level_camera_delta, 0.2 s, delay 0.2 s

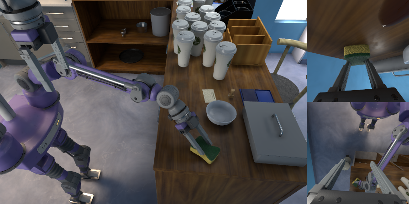R -262 310 391, 0 100 0, 12 0 99, 80. L 166 656 367, 57 67 -49, 67 -3 74, 42. Camera 689, -3 74 68, 100 4 0

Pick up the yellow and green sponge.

R501500500 L494482517500500500498
